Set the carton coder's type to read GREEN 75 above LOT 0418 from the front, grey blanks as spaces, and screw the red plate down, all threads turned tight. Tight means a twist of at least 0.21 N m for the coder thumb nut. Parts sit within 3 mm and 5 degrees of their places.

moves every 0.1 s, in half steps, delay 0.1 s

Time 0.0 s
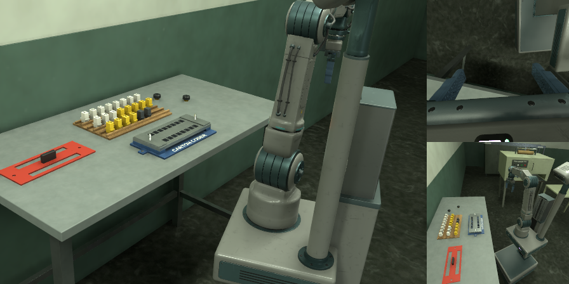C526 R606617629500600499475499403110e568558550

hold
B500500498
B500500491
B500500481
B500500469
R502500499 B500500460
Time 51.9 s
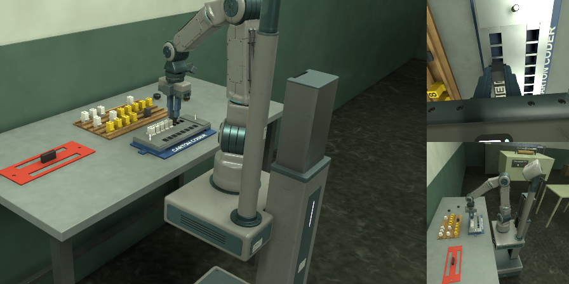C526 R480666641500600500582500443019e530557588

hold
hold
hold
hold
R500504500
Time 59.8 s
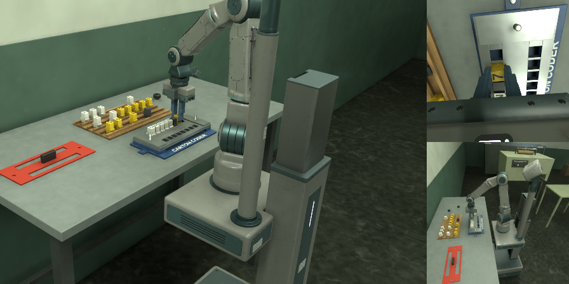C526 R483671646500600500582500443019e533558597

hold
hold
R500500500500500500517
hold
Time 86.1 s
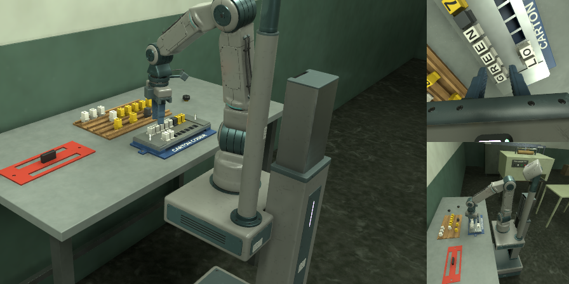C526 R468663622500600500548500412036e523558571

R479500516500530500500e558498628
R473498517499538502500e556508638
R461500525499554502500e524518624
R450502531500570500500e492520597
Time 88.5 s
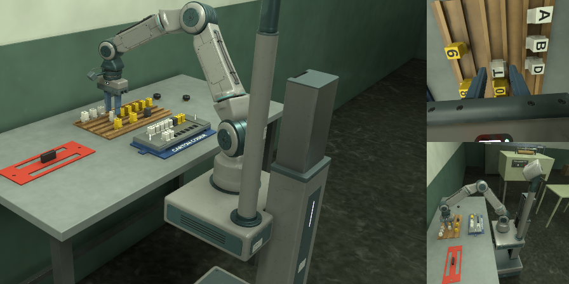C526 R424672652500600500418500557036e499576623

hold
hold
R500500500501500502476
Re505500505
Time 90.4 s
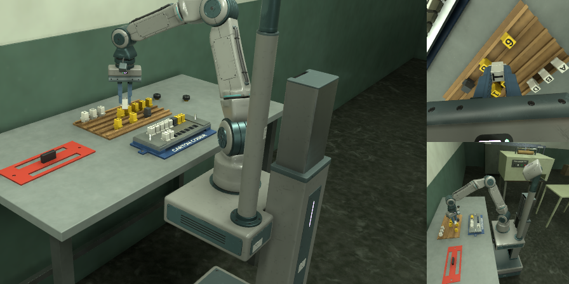C526 R439657644500600500405500470019e514567616

R577500455502378499500
R575500456501380498500
R571500457501384498500
R566498460499394498500
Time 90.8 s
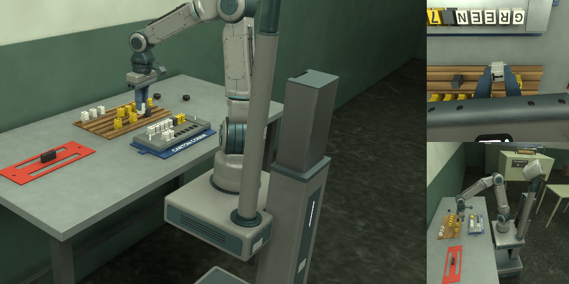C526 R454658635500600501459500409019e526561605

R561498466500404500500
R557500467500408500500
R559502466501404498500e493498386
R563500463501400498500e505502398
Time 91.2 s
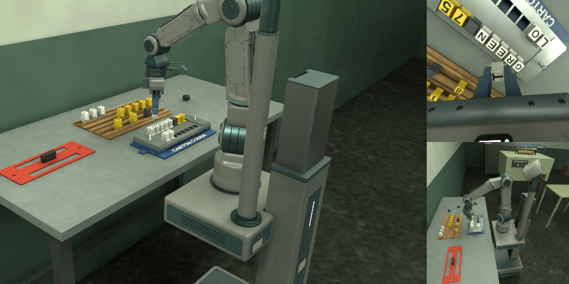C526 R467658628500600500526500403019e528557582

R567502462500404500500
R572510459500414500500
R559526466500438500500
R534542481500470500500
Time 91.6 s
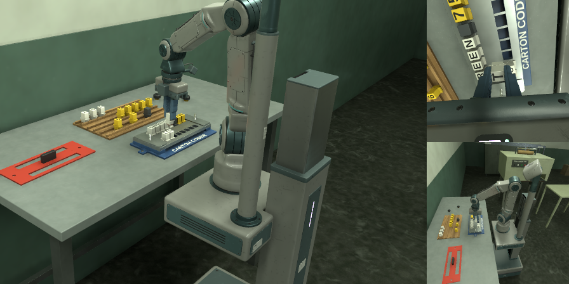C526 R481659620499600500578501438019e530558563

R513544495499492498500
R502532499
R499514498
R500506500
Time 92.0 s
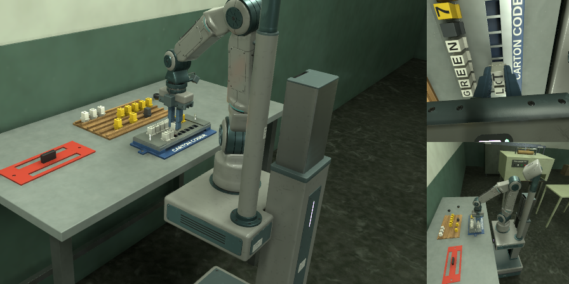C526 R483667618500600500582500443019e531558563

hold
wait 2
R500502500
R500506500
R500510500
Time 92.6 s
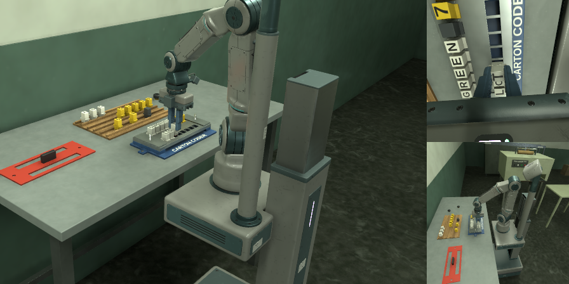C526 R483667618500600500582500443019e531558564

R501510502
R501510502
R500510500
R500512500
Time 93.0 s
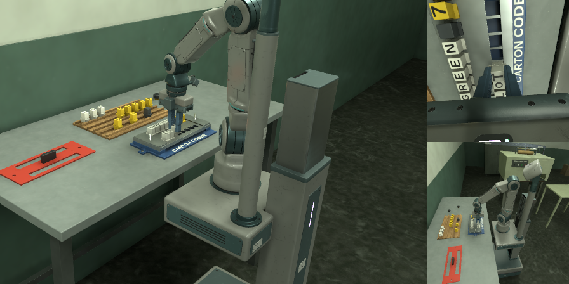C526 R483669618500600500583500443019e531557566

R500512500
R500508500
hold
hold
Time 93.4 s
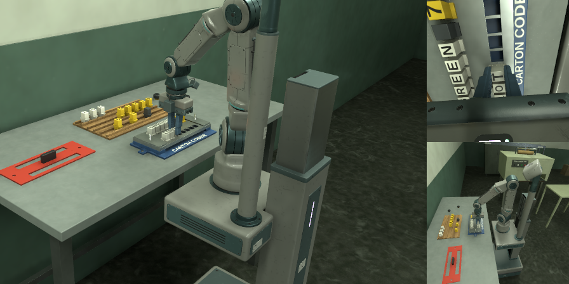C526 R483671618500600500582500443019e530557569

R500500500500500500517
hold
hold
hold
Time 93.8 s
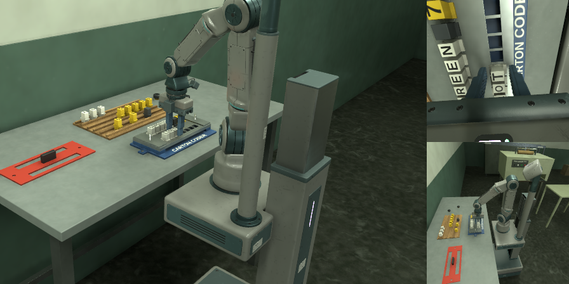C526 R483672618500600500582500443036e530557569

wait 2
R500478500
R496460507
R479456532
R463468563
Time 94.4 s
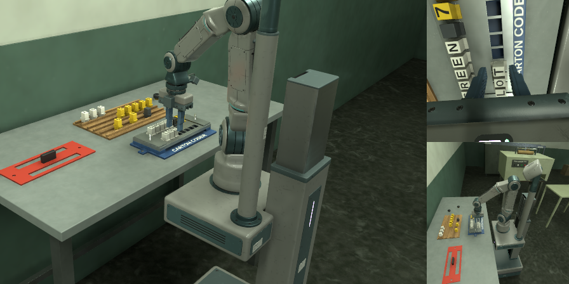C526 R483666619500600500582500443036e531558565

R451484583
R450494585
R448500586
R446500588
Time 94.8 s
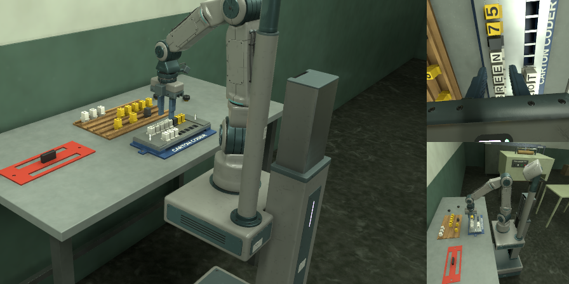C526 R473663635500600500582500443036e529557583

R446500586e491524616
R448500586
R449502583
R452506578
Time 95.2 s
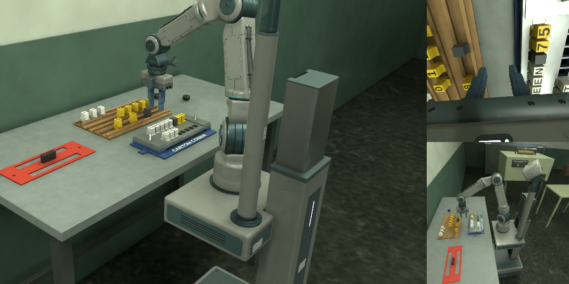C526 R462663653500600500582500443036e527561607

R459510566
R468514552
R481516532
R489516515
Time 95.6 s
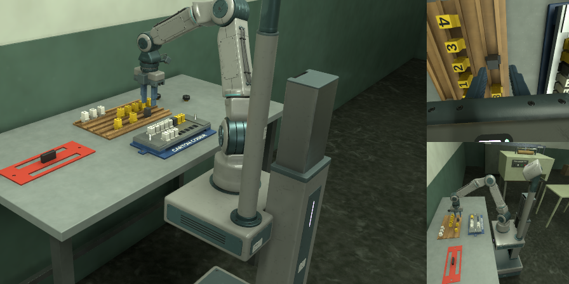C526 R454665665500600500582500443036e522568622

R497510505
hold
hold
hold
R502518499
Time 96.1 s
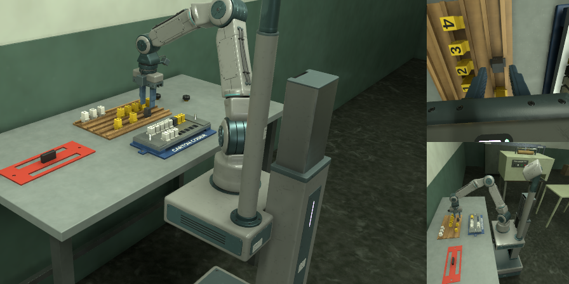C526 R453667666500600500582500443036e521569625

R502534499
R500536500
R500526500
R500512500
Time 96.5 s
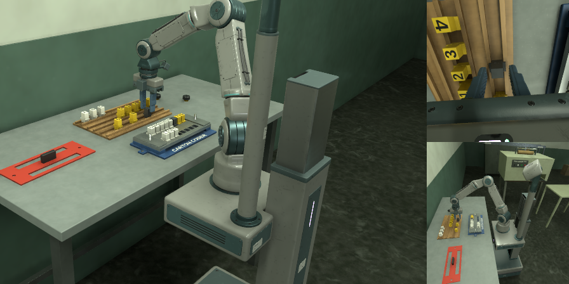C526 R454672667500600500582500443036e520571627

hold
hold
R500500500500500500476
hold
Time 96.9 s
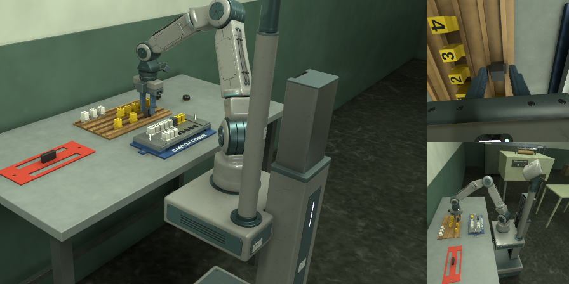C526 R454674667500600500582500443036e520571627

hold
hold
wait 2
R500474500500500500490
R503448497
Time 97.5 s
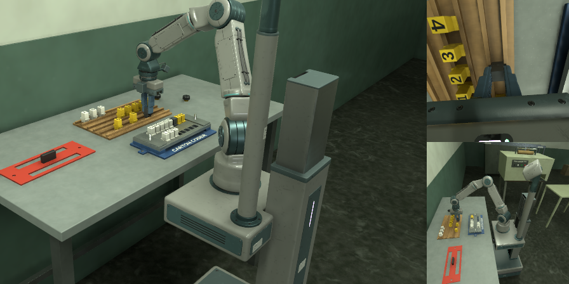C526 R454674667500600500582500443019e520571627

R514424482
R529422460
R549444434
R563472416
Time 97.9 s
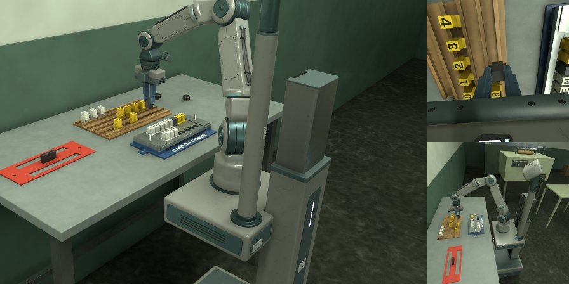C526 R456661663500600501582501443019e524566618

R571492405
R570498403
R572500403
R571500405
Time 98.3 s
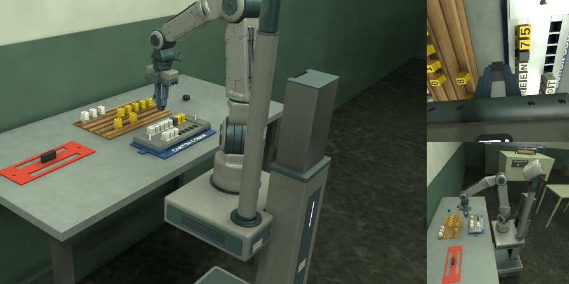C526 R470657645500600501582501443019e529558593

R568506410
R559514419e501512376
R541532444
R522544472
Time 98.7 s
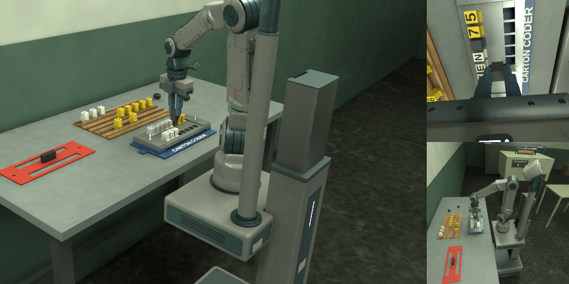C526 R484659627500600501582501443019e530558564

R508540492
R501526498
R499512498
hold
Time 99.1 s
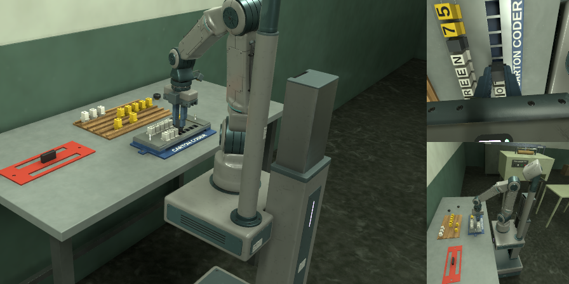C526 R487666623500600500582500443019e529558564

hold
hold
hold
R501504502
R501508502
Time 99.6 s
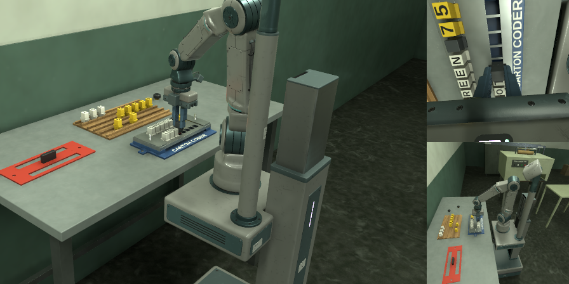C526 R487667623500600500582500443019e529558565

R500512500
R500512500
R498512501
R498512501
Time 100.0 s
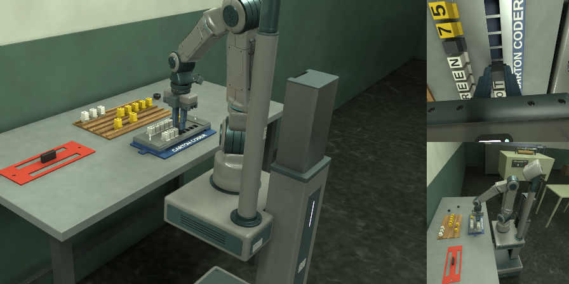C526 R487669623500600500582500443019e529558567

R500512500
R500510500
R500508500
hold
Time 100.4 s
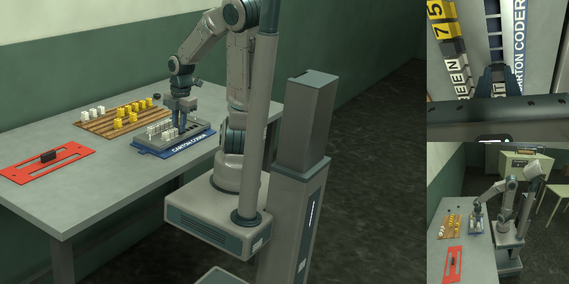C526 R486671623500600500582500443019e529557569

hold
R500500500500500500517
hold
hold
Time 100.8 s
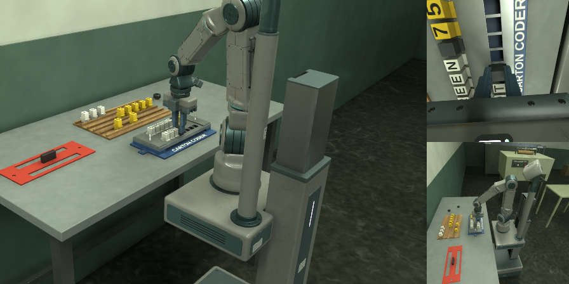C526 R486672623500600500582500443024e529557570

hold
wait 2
R499476502
R489454507
R459452527
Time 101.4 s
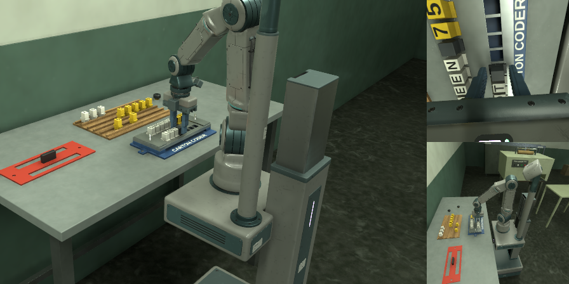C526 R486670623500600500582500443036e529557569

R426470550
R405488566
R401496565
R399500563501500502500
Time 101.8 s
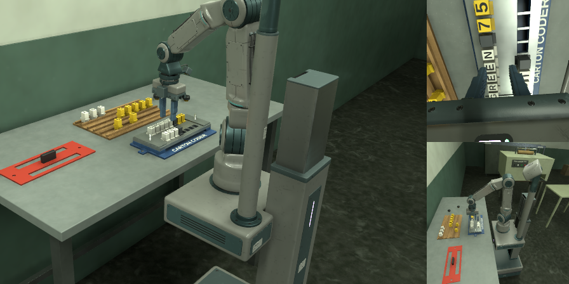C526 R474663631501600500582500443036e529557582

R400500567e476534647
R400502567
R401500565
R403502562
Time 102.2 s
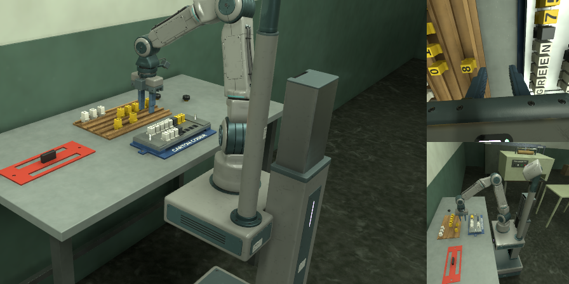C526 R453663645500600500582500443036e524563612

R408504561
R425510553
R440514540
R462516522
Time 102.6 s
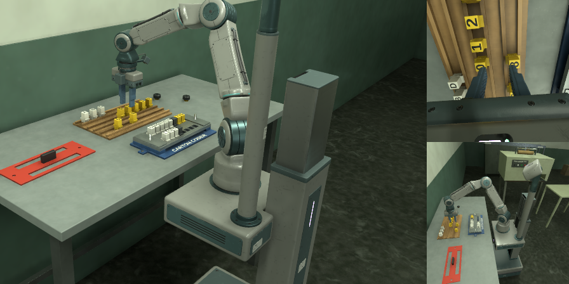C526 R435664657500600500582500443036e512573628

R481516513
R495510503
R498504501
hold
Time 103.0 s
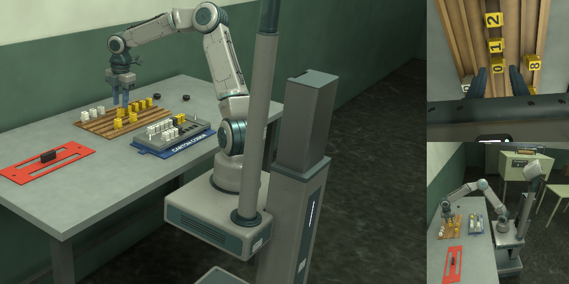C526 R430667660500600500582500443036e508578632

hold
R502518499
R502534499
R502536501
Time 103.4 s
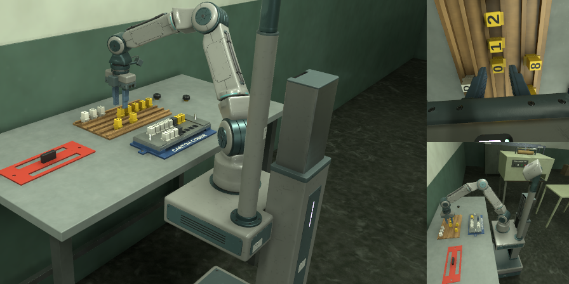C526 R430668660499600500582501443036e508578632

R501524502
R500512500
hold
R500500500
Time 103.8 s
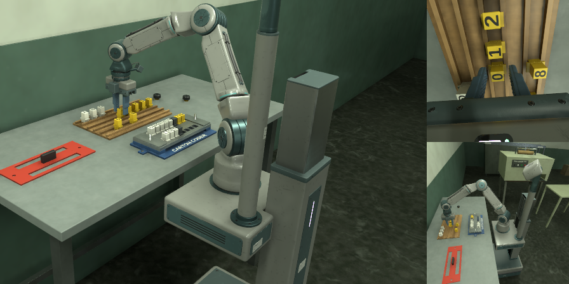C526 R430674660500600500582501443036e506579634

R502498499500500500476
hold
R500500500
hold
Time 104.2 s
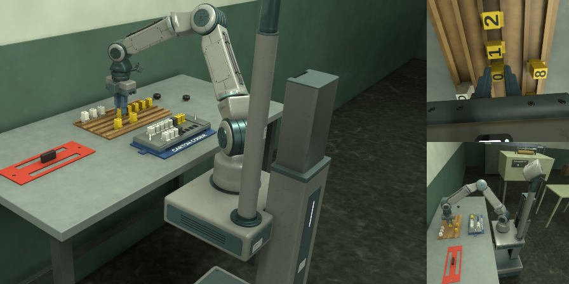C526 R430674660500600500582501443019e506579634

hold
R500500500500500500490
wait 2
R500478500
R502452499
R514428492
R531424484
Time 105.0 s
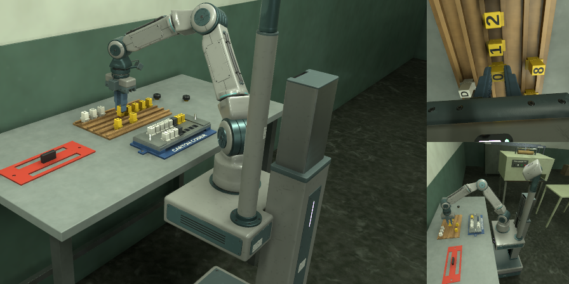C526 R430669660499600500582501443019e507578632

R556440469
R580468457e564452442
R592488449
R594496449
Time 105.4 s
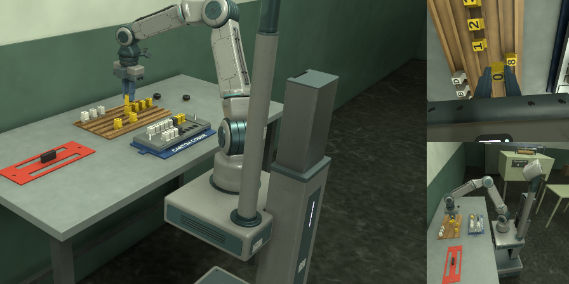C526 R440658654499600501582501443019e517569622

R592498447
R594500449
R594500449
R594500449
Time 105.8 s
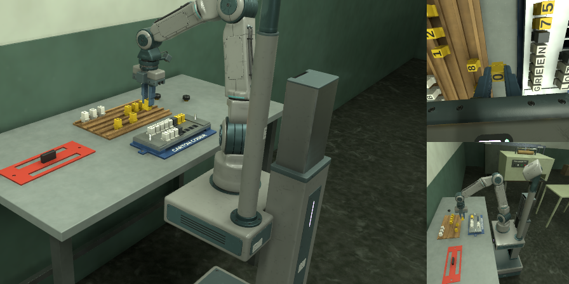C526 R459657644499600501582501443019e528560603

R592500447
R592500449
R589506452
R578516457
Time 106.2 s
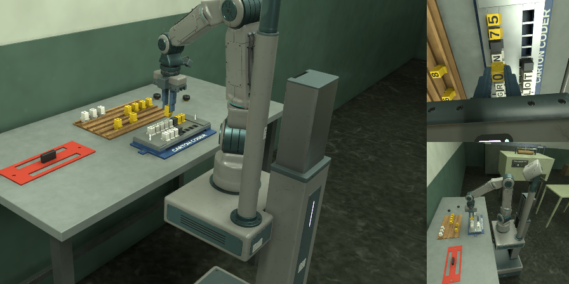C526 R478658634499600500582501443019e528557574

R551534472
R524544488
R506538498
R502524499
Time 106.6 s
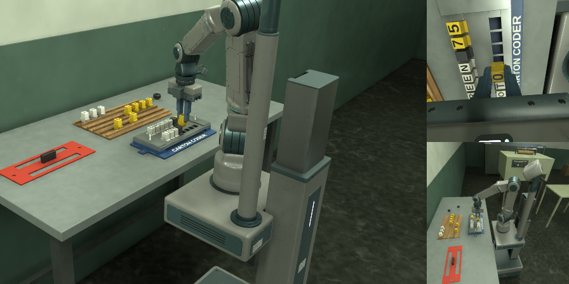C526 R490664628500600500582500443019e528558564

R500510500
hold
R500500500
hold
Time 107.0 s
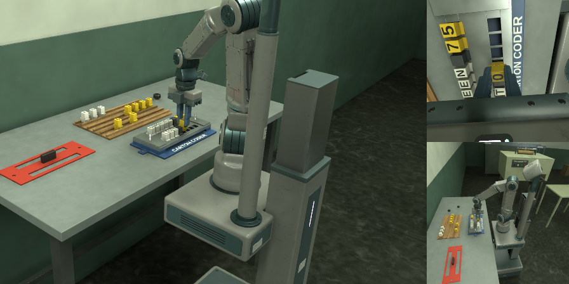C526 R490667628500600500582500443019e528558567

hold
R500504500
R500508500
R500510500
R500510500
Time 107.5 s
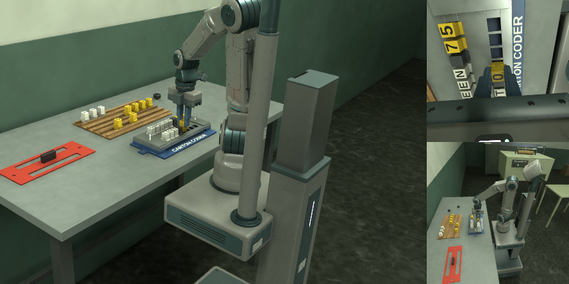C526 R490668628500600500582500443019e528558567

R500510500
R500510500
R500510500
R500508500
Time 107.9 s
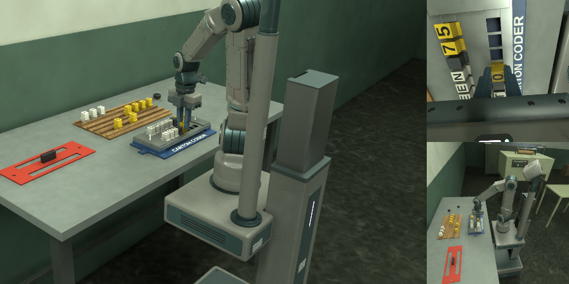C526 R490670627500600500582500443019e528557569

R500508500
R500508500
R500506500
hold
